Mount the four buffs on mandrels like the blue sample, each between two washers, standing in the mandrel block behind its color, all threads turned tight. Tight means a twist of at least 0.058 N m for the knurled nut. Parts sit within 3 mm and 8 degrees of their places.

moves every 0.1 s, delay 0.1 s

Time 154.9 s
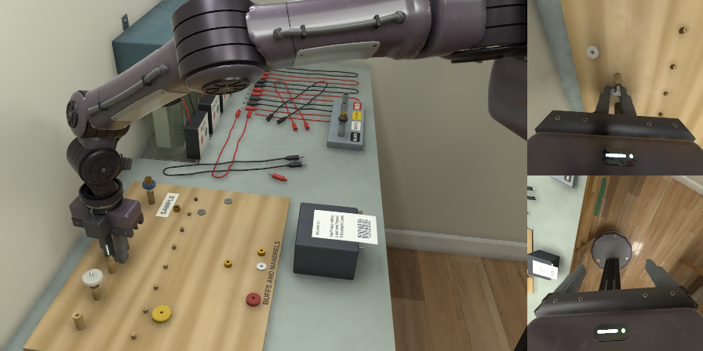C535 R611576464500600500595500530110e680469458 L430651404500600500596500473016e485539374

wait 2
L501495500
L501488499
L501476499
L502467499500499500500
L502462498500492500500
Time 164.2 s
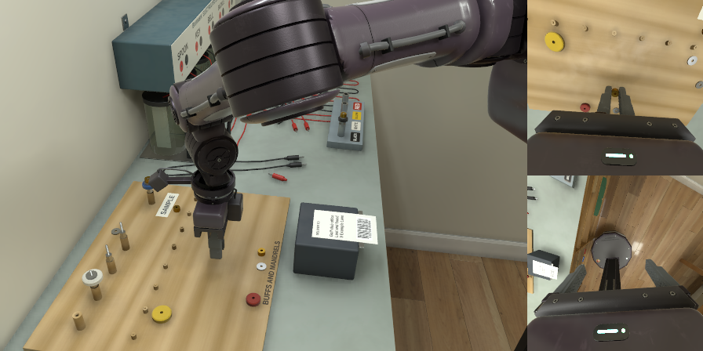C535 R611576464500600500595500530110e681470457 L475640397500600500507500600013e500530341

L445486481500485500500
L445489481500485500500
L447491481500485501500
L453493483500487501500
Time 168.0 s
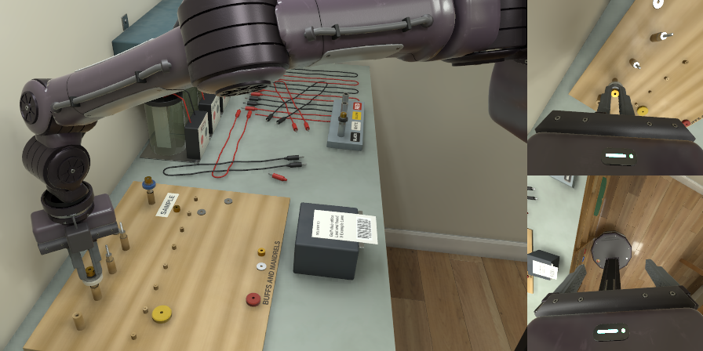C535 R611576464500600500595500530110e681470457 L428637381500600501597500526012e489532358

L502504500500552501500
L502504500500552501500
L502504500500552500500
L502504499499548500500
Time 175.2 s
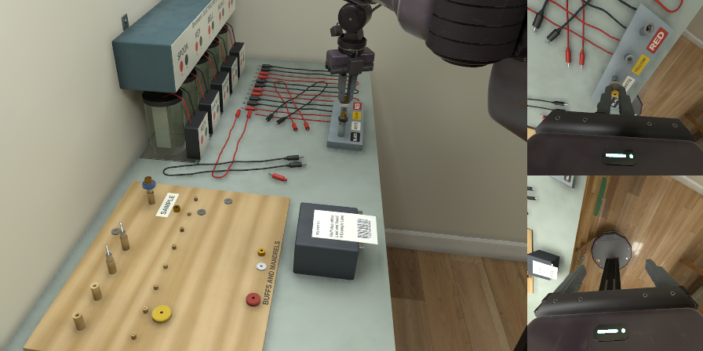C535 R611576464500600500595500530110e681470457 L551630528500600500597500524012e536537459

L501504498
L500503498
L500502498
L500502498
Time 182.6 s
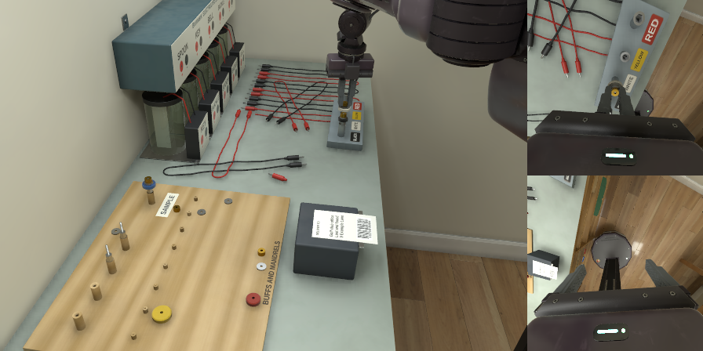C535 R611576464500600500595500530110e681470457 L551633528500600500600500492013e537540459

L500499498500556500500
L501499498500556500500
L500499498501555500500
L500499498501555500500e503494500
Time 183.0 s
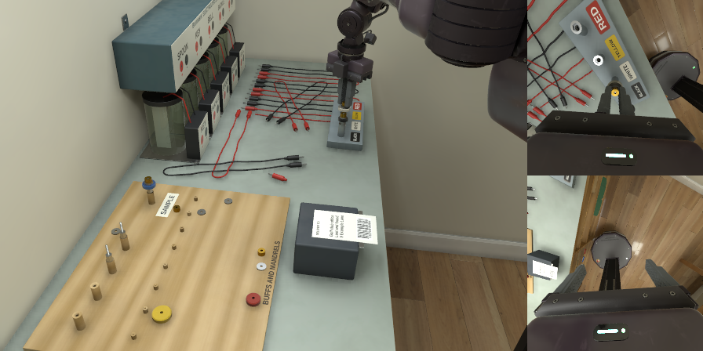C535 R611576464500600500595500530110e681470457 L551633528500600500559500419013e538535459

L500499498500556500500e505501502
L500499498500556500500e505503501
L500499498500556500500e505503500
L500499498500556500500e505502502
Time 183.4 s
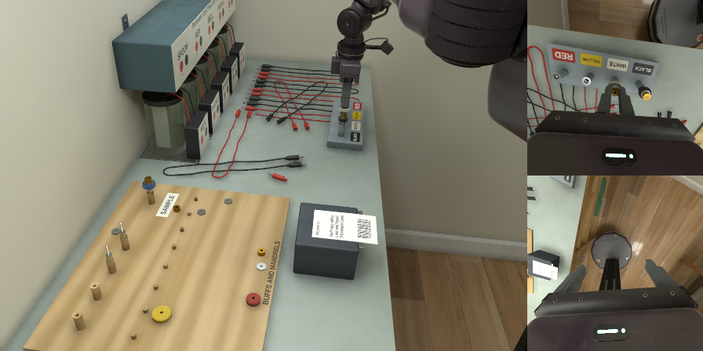C535 R611576464500600500595500530110e681470457 L551633528500600500478500402013e538533459

L500499498501555500500e502502501
L500499498501556500500e501502501
L500499498500556500500e504502502
L500499498500556500500e504503501
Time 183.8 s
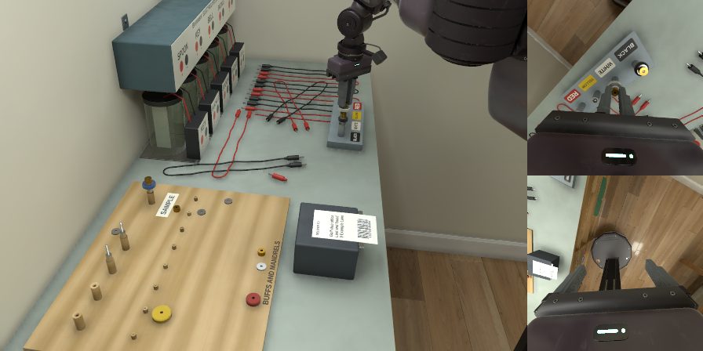C535 R611576464500600500595500530110e681469457 L551633528500600500412500453013e538533459

L500499498500556500500e504502501
L500499498500556500500e504504501
L500499498500556500500e504504502
L500499498500556500500e504503501
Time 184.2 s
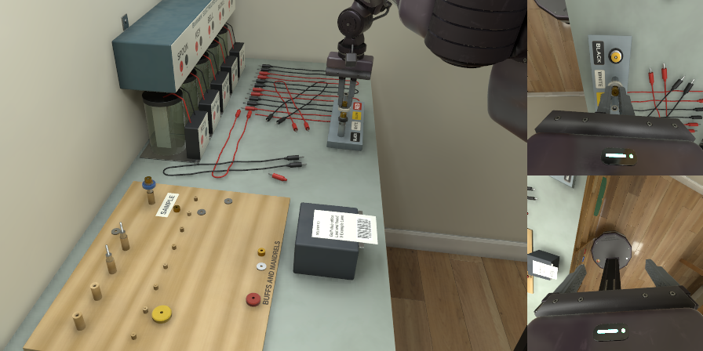C535 R611576464500600500595500530110e681470457 L551633528500600500407500536013e538533459

L500499498500556500500e504502502
L500499498500556500500e503503502
L500499498500552500510
L500499498500532500509
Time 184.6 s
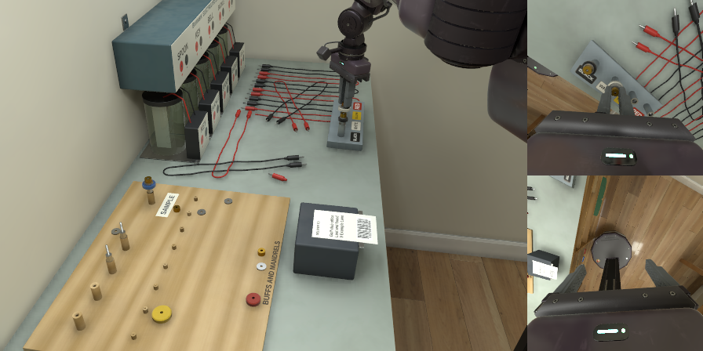C535 R611576464500600500595500530110e681470457 L551633528500600500466500594013e538533459

hold
hold
hold
L500499498
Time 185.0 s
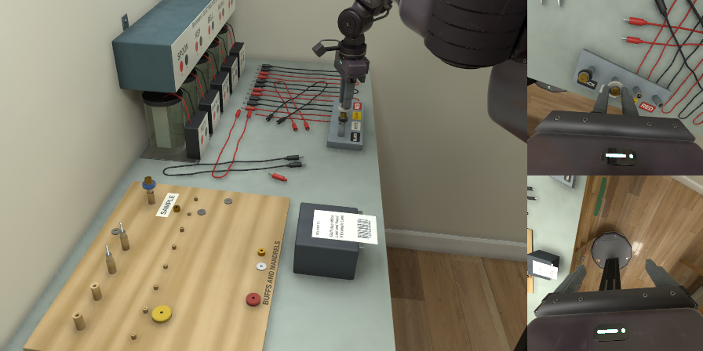C535 R611576464500600500595500530110e681470457 L551633528499600500484500599022e538532459

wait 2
L500499498500476500500
L500499498500453499500
L500500498500445499500
L500499498500444500500
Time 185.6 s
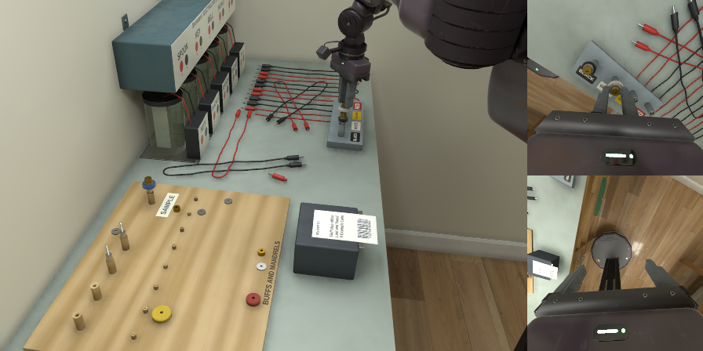C535 R612576464500600500595500530110e681470457 L551633528500600500450500587022e537534459

L500499498500444501500
L500499498500445500500
L500499498500445500500
L499500497500444500500
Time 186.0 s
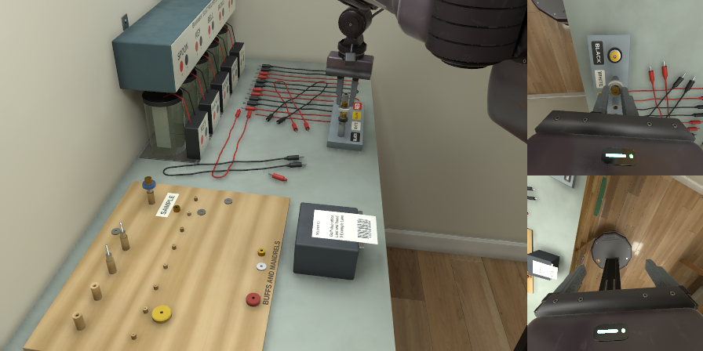C535 R611576464500600500595500530110e681470457 L551633528500600500402500519022e537539459

L500500497500444500500e504504501
L500499498500445500500
L501498499500445500500e507501502
L500500497500444500500e504500502
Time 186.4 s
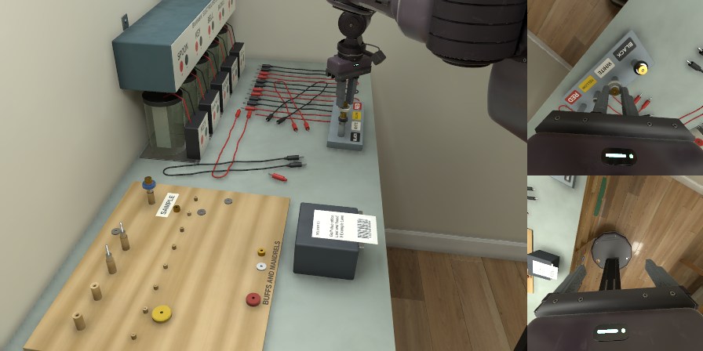C535 R611576464500600500595500530110e681470457 L551633528500600500428500430022e537542459

L501499498500444500500e505499502
L500499498500444500500
L500498498500444500500e504502501
L500499497500444500500e504500502
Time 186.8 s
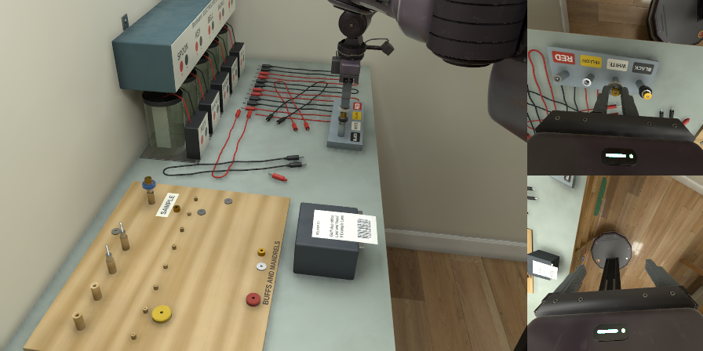C535 R611576464500600500595500530110e681470457 L551633528500600500495500400022e537542459

L500499498500444500500e505500501
L500499497500444500500
L500499497500444500500e503502500
L500500497500444499500e504499503
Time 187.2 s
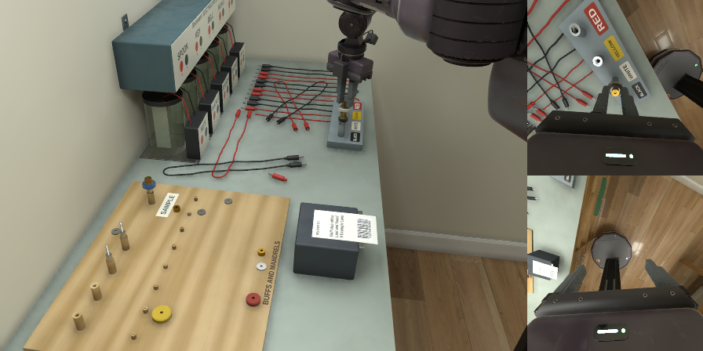C535 R611576464500600500595500530110e681470457 L551633528500600500573500431022e536542458

L500499498500444500500e506500503
L500499498500444500500e505501503
L501499498500444500500
L500498498500448500478
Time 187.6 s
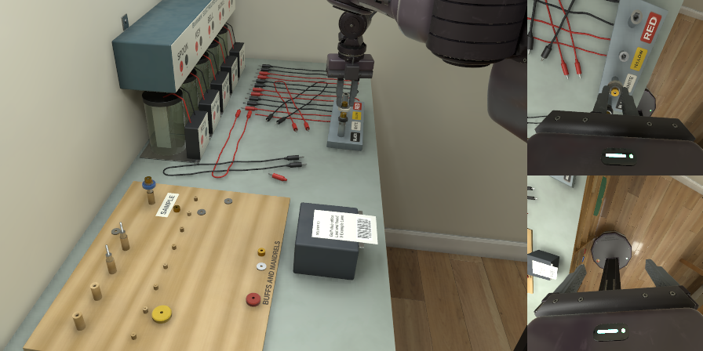C535 R611576464500600500595500530110e681470457 L551633528500600500599500510022e536541459

L500500497500468500500
hold
hold
hold
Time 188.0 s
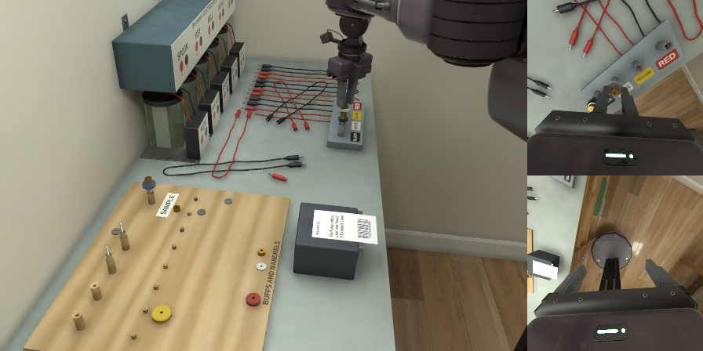C535 R611576464500600500595500530110e681470457 L551633528500600500582500557022e536543458

hold
L500499498500504500500
L500499498500523500500e505494502
L500499498500545500500
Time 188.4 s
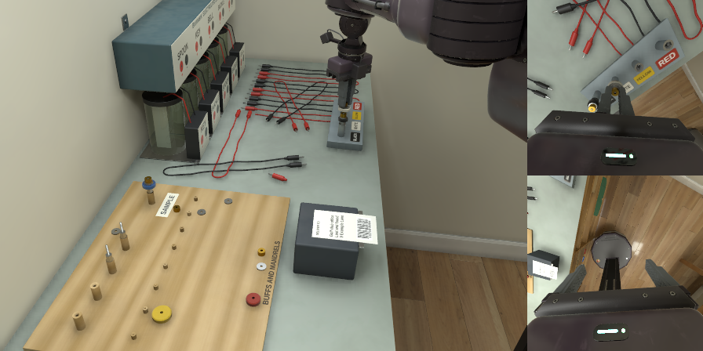C535 R611576464500600500595500530110e681470457 L551633528500600500584500555012e537543458

L500499498500554500500
L500499498500556500500
L500499498500556500500
L500499498501555500500e503487502
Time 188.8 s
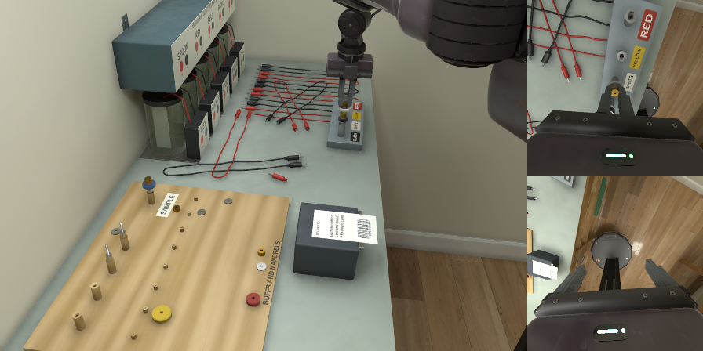C535 R611576464500600500595500530110e681470457 L551633528500600500598500482012e537539459

L500499498501555500500
L500499498500556500500
L500499498500556500500e506498502
L500499498500556500500e505502502
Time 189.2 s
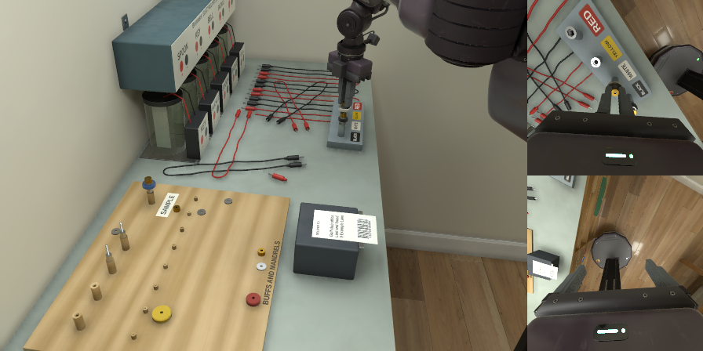C535 R611576464500600500595500530110e681470457 L551633528501600500550500414012e538533459

L500499498500555500500e505502502
L500499498501556500500e502502501
L500499498501556500500e502503501
L500499498500556500500e504503502
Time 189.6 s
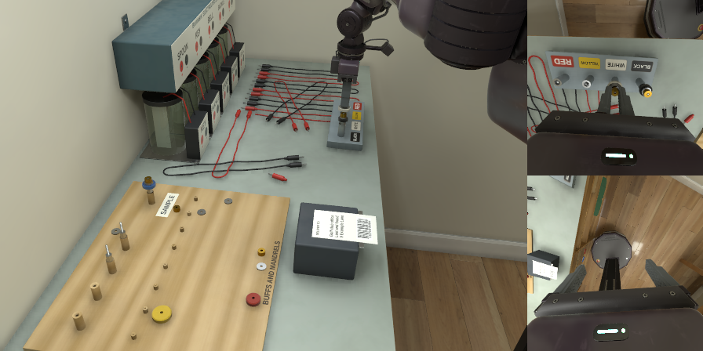C535 R611576464500600500595500530110e681470457 L551633528500600500468500405012e538533459

Re498501501 L500499498500555500500e504503501
L500499498501556500500e502501501
L500499498501556500500e502500501
L500499498500556500500e504505501
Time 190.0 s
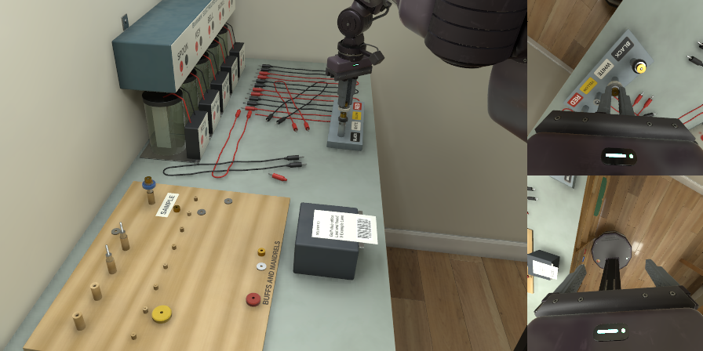C535 R611576464500600500595500530110e681469457 L551633528500600500407500463012e538533459

L500499498500556500500e503505500
L500499498500556500500e503502502
L500499498500556500500e504502501
L501499498500556500500e505502501
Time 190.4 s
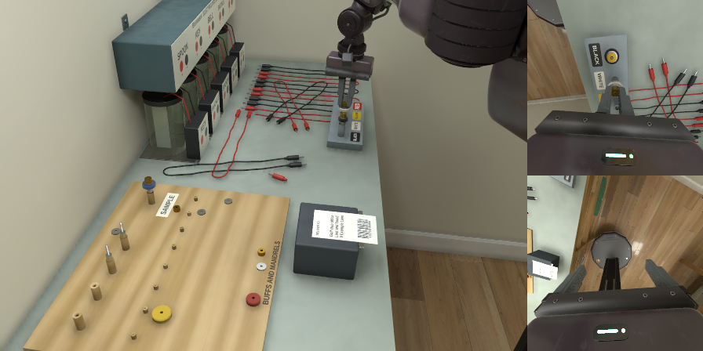C535 R611576464500600500595500530110e681470457 L551633528500600500411500546012e538533459

L500499498500556500500e504502501
L500499498500552500510
L500499498500532500509e504501501
L501499498500511500500
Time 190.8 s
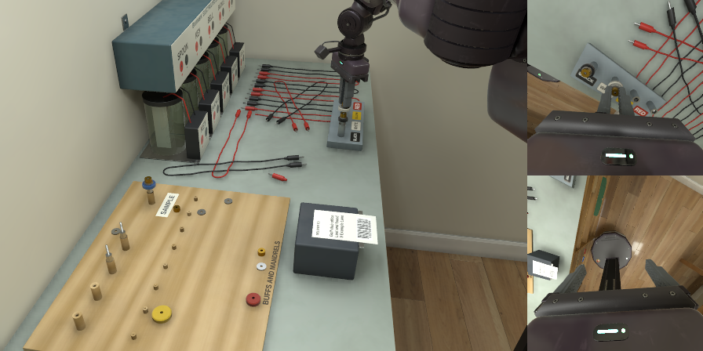C535 R611576464500600500595500530110e681470457 L551633528500600500474500597012e538532459

hold
L500499498500496499500
L500499498500476499500
L499499498500454500500
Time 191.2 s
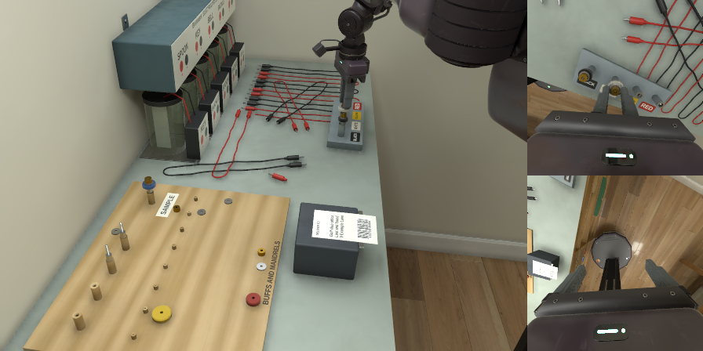C535 R611576464500600500595500530110e681470457 L551633528500600500482500598021e538532459

L499499498500445500500
L500500498500444500500
L500500498500445500500
L500499498500445500500
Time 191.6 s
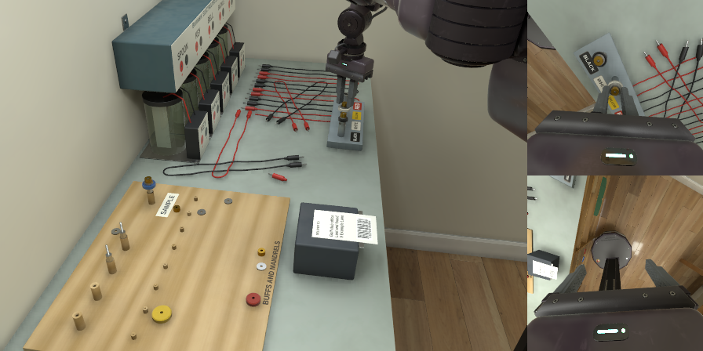C535 R611576464500600500595500530110e681470457 L551633528500600500418500558021e537537459

L500499498500444500500
L500499498500444500500e505507501
L500499497500445500500e505502502
L500499498500444500500e505500502
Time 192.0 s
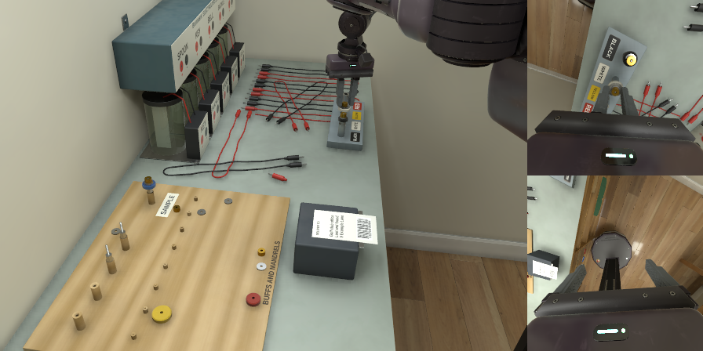C535 R611576464500600500595500530110e681470457 L551633528500600500403500476021e536541459

L500499498500444500500
L501499498500444500500e505503501
L500499497500444500500e504499502
L500499497500444500500e504500502
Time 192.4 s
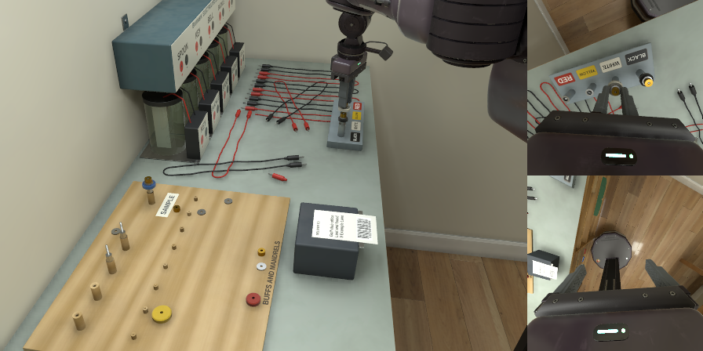C535 R611576464500600500595500530110e681470457 L551633528500600500455500411021e536542459

L500499498500444500500
L500499498500444500500e506502502
L500500497500444500500e504498501
L500499498500444500500e505499501
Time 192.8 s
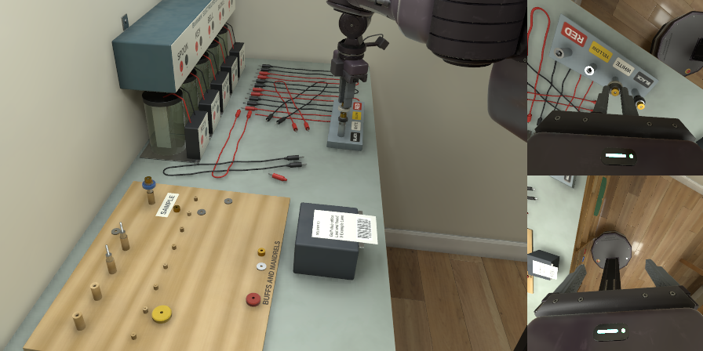C535 R611576464500600500595500530110e681470457 L551633528500600500538500407021e536542459

L500499498500444499500e504501502
L501498498500444499500
L500499498500445500500e505502502
L499500497500445500500e504500503
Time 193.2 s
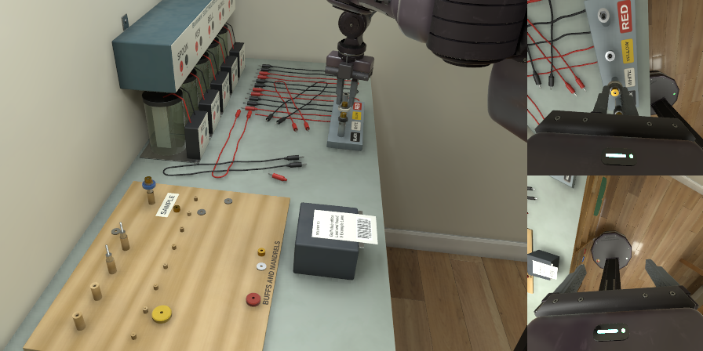C535 R611576464500600500595500530110e681470457 L551633528500600500595500468021e536542458

L500499498500444500500
L500499498500448500479
L501500497500468500500
L500499497500489500500
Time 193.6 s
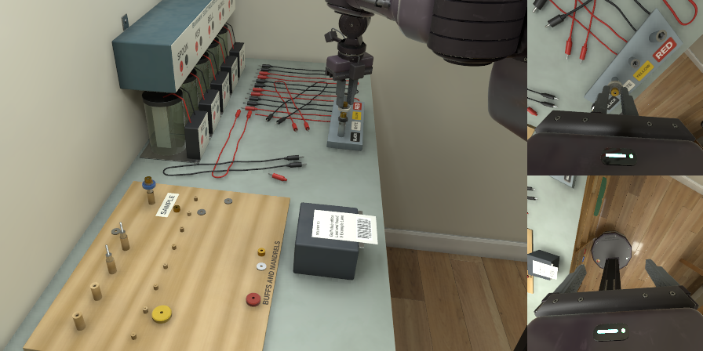C535 R611576464500600500595500530110e681469457 L551633528500600500587500549021e537543458

hold
hold
hold
hold
hold
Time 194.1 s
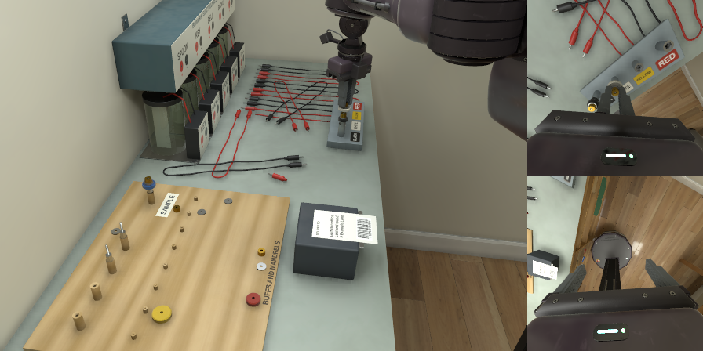C535 R611576464500600500595500530110e681469457 L551633528500600500582500557013e536544458

L500499498500524500500e505494502
L500499498500548500500
L500499498500555500500
L500499498500555500500
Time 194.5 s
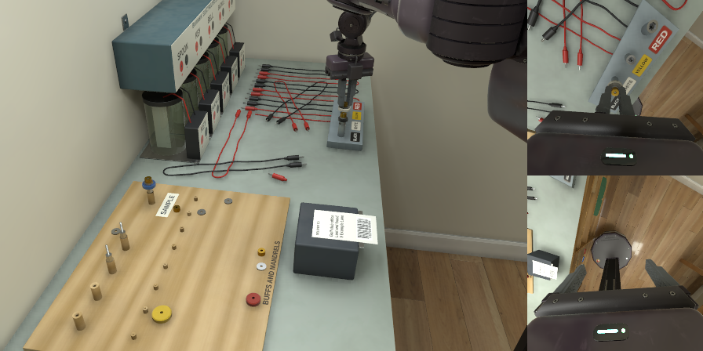C535 R611576464500600500595500530110e681470457 L551633528500600500600500503013e537540459

L500499498501556500500
L500499498501556500500e503489502
L500499498500556500500
L500499498500556501500
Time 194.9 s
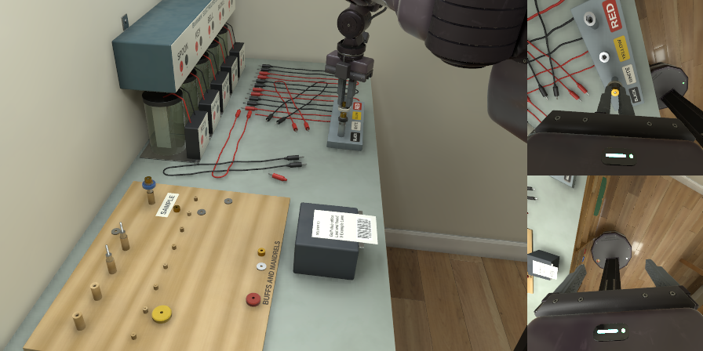C535 R611576464500600500595500530110e681470457 L551633528501600500575499434013e536537459

L500499498501555501500
L500499498501555500500e503497501
Re498499502 L500499498500556500500e504503501
L500499498500556500500e504503501
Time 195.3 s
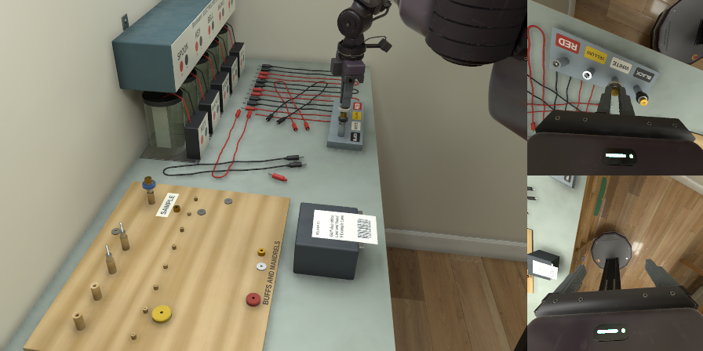C535 R611576464500600500595500530110e681469457 L551633528500600500499500400013e537533459

L500499498500556500500e504504500
L500499498500556500500e504503501
L501499498500556500500e505503501
L501499498500556500500e504503502
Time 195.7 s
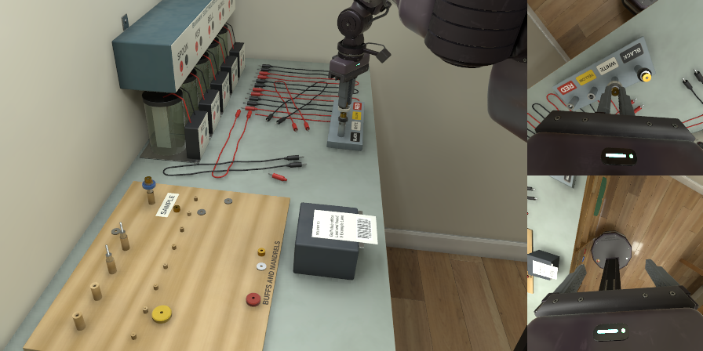C535 R611576464500600500595500530110e681470457 L551633528500600500417499444013e538533459

L500499498500556500500e503503502
L500499498500556499500e503503501
L500499498500555499500e503501501
L501499498500555500500e504503502
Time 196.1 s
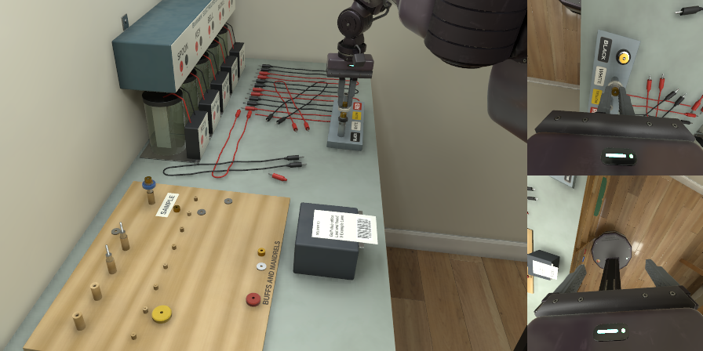C535 R611576464500600500595500530110e681470457 L551633528500600500401500515013e538533459

L501499498500556500500e504504502
L500499498500556500500e503502502
L500499498500556499500e503501501
L500499498500552499510e503501501
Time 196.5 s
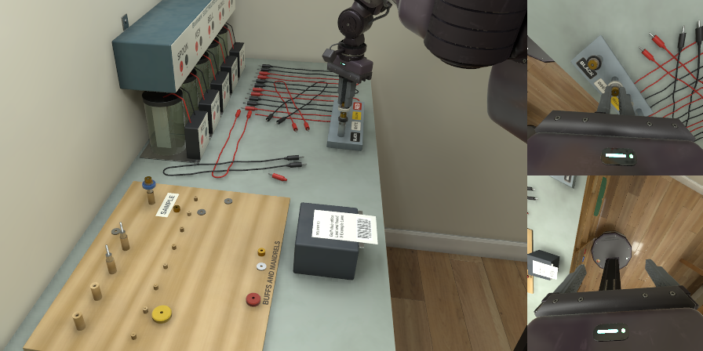C535 R611576464500600500595500530110e681470457 L551633528500600500457500590013e538533459

L500498497500532500509
L501498497500511500500
hold
L500499498
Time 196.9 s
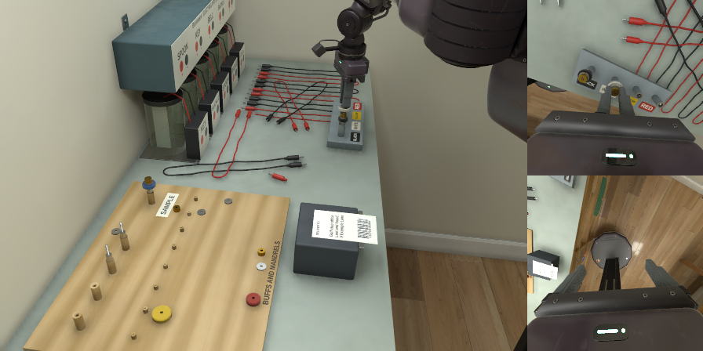C535 R611576464500600500595500530110e681470457 L551633528500600500484500599022e538532459

hold
L500500498500496500500
L500500498500476500500
L500499498500455500500
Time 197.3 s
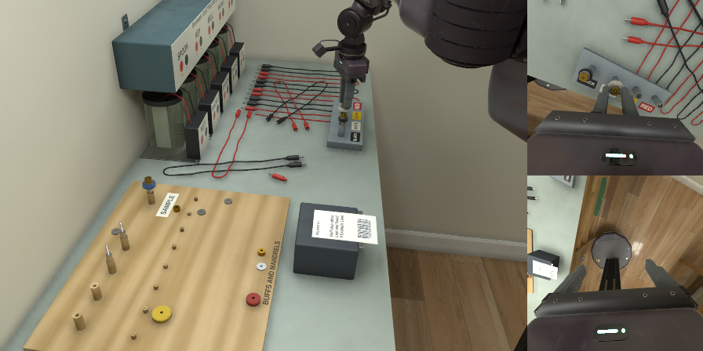C535 R611576464500600500595500530110e681470457 L551633528500600500477500597022e538532459

L500499498500446500500
L499499498500444500500
L499499498500444500500
L500499498500444500500
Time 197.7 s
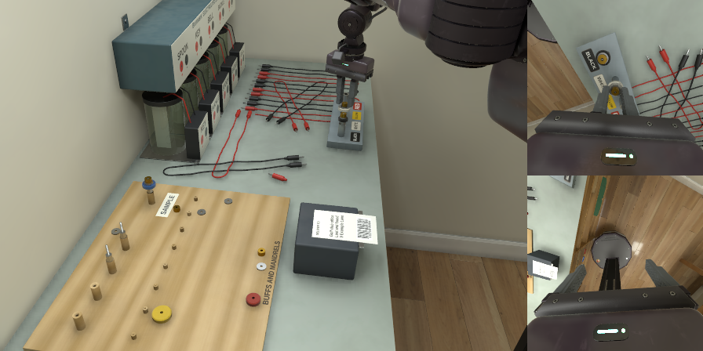C535 R611576464500600500595500530110e681470457 L551633528500600500413500549022e537537459

L500499498500444500500
L500499498500444500500
L500500498500445500500e505504501
L500499498500445500500e505499502
